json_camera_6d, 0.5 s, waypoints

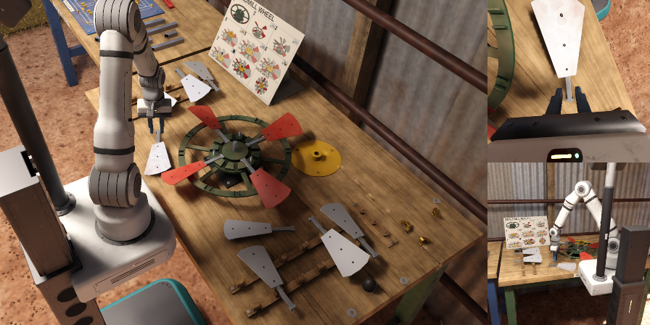R -303 -116 1658, -6 69 72, -99 3 -12, 24. Base. Camera 1202, 2 -68 -73
{"arm": {"position": [-0.303, -0.116, 1.658], "rotation": [0.108, 0.725, -0.680, -0.992, 0.034, -0.120], "gripper": 0.024}, "base": [0.000, 0.000, 0.000]}

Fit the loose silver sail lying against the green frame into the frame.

{"arm": {"position": [-0.305, -0.083, 1.695], "rotation": [0.105, 0.729, -0.677, -0.993, 0.035, -0.117], "gripper": 0.024}, "base": [0.000, 0.000, -0.001]}
